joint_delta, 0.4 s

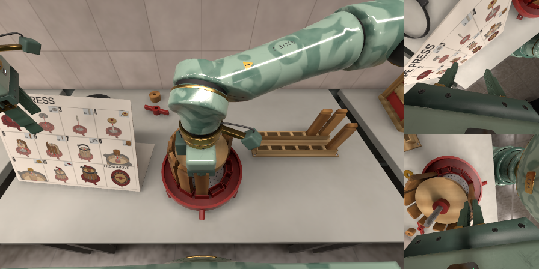R joints 106 12 -102 119 -111 91 -12, 310 -2 1070, -1 0 -100, -100 1 1, 7. L joints 102 73 -87 112 138 -122 23, 403 373 1139, 0 -1 -100, -85 -52 1, 61. Torso joints 403. Base. Head -1 52. Camera 120 -1 1433, 62 -1 -79, -1 -100 0

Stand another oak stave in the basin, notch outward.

R489497490498488491506493 B500500500
